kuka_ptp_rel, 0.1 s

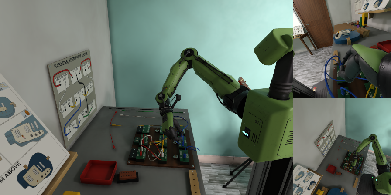R joints -29 121 124 40 122, 331 -169 903, -50 47 -72, 67 75 2, 0, tips 17 35 106, 19 54 109, 7 46 62, -10 43 55. Torso joints 534. Base. Camera 635 501 1412, -19 -90 -38, -98 22 -2

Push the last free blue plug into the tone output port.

PTP_REL {A1 -1.48, A2 -0.62, A3 1.23, A4 -2.98, A5 -1.34}
SET_thumb({thumb_x 0.4, thumb_y 2.0, thumb_z -1.5})
SET_index({index_x 0.5, index_y -2.0, index_z -1.5})
SET_ring({ring_x 0.0, ring_y 0.0, ring_z 1.1})
